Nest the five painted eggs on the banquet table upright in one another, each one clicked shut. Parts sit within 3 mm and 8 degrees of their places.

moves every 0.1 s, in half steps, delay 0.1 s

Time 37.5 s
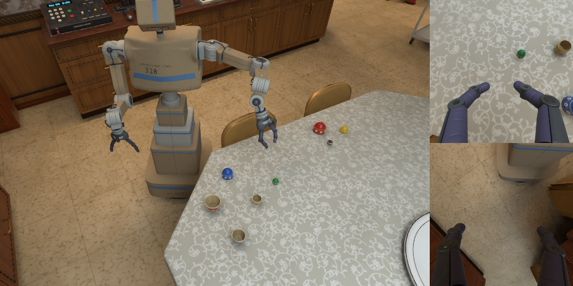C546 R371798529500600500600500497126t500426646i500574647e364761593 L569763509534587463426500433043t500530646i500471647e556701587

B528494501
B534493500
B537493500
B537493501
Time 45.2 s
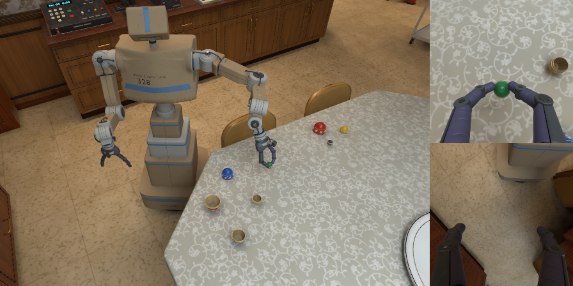C546 R366798502500600500600500498126t500426646i500574647e358761566 L567775484536587466431500428021t500520646i500482646e550706560

L498548504499506498500t500494498i500508497
L497542502498504501500t500495499i500507498
L497534502t500496499i500505499
L498528504500502500500t500497499
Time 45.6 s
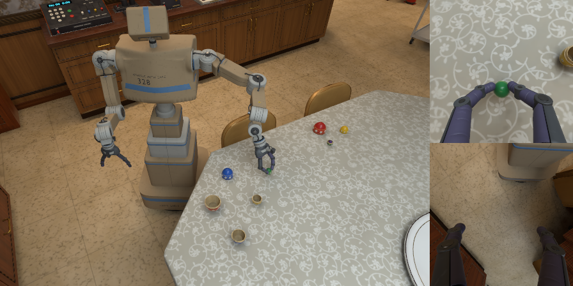C546 R366798502500600500600500498126t500426646i500574647e358761566 L567786484535587464429500430020t500519646i500482646e550710561

L498520504
L497514502t500496499i500506498
L498506501
hold
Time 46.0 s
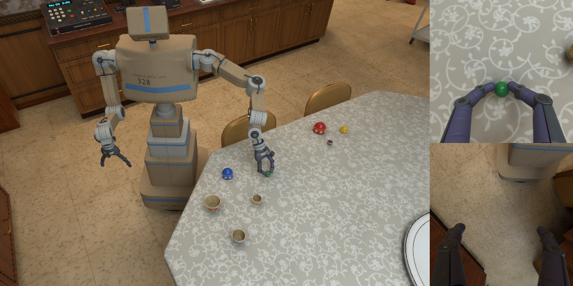C546 R366798502500600500600500498126t500426646i500574647e358761566 L567791484535587464428500431020t500519646i500482646e549713561

hold
Lt500498499i500503499
Lt500500499i500500501
L498498504t500502500i500498500
Lt500504500i500496500
Lt500511500i500489499
L498496501i500489500
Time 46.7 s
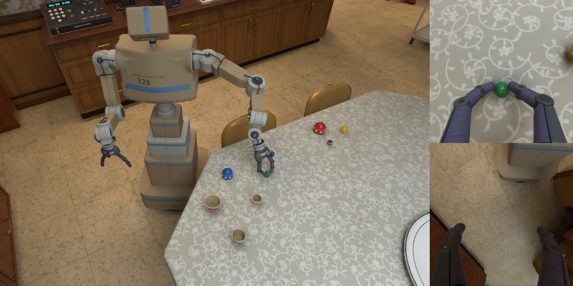C546 R366798502500600500600500498126t500426646i500574647e358761565 L567792484535587464428500431024t500521646i500480647e549713561

Lt500507500i500492500
Lt500502500i500497500
hold
hold
L492496506500490500500
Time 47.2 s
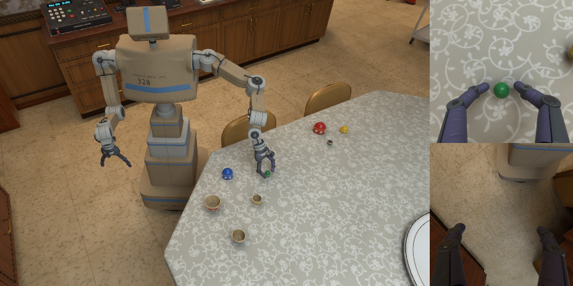C546 R366798502500600500600500498126t500426646i500574647e358761566 L567792484535587464428500431043t500531646i500470646e549713561

L487498510500480500500
L489498508499484498500
hold
L497496502500500500500
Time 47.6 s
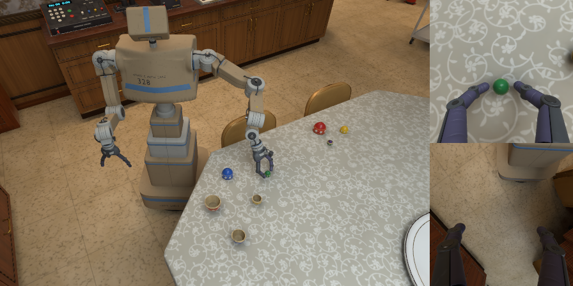C546 R366798502500600500600500498126t500426646i500574647e358761566 L566792485538586467435500424043t500531646i500470646e548714559

hold
Lt500496500i500504500
hold
L500496503t500496500i500504500
Lt500496500i500504500
